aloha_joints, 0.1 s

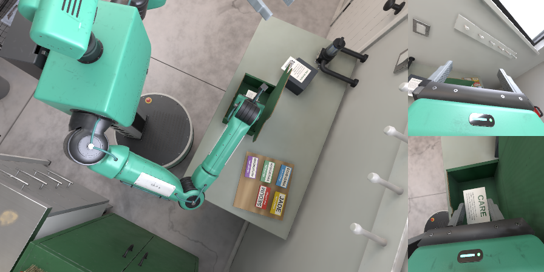R joints 52 14 -58 101 -121 79 -8, 561 95 104, 13 54 -83, 97 -23 0, 54. L joints 69 54 -24 131 69 -68 -124, 530 196 525, 79 -58 -19, -49 -78 39, 110. Torso joints 673. Base. Camera 433 -272 1046, -4 18 -98, 98 21 0
[1.200, 0.947, -0.413, 2.294, 1.203, -1.181, -2.160, 1.00, 0.916, 0.252, -1.014, 1.759, -2.104, 1.385, -0.132, 0.49, 0.673, 0.000, 0.000, 0.000]

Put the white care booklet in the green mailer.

[1.200, 0.947, -0.413, 2.294, 1.203, -1.181, -2.160, 1.00, 0.910, 0.252, -1.017, 1.755, -2.109, 1.379, -0.136, 0.47, 0.673, 0.000, 0.000, 0.000]
